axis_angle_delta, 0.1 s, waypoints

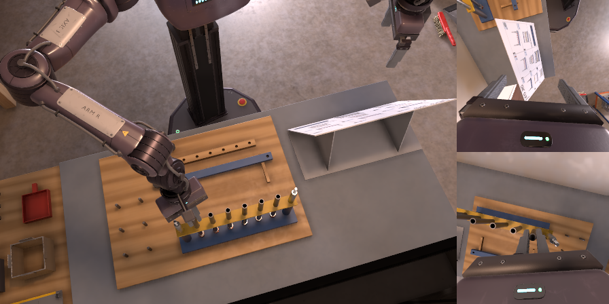R 580 -295 253, 34 4 -94, 11 -99 0, 13. L 465 298 475, 0 0 -100, -86 50 0, 110. Base. Camera 831 -284 1216, -36 15 -92, 45 89 -3

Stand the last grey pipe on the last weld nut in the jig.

right position: 0.0 0.0 -2.2; rotation: -0.62 -0.52 -0.58 0.4; gripper: 0.0
left position: 0.0 0.0 0.0
base: 0.0 0.0 0.0
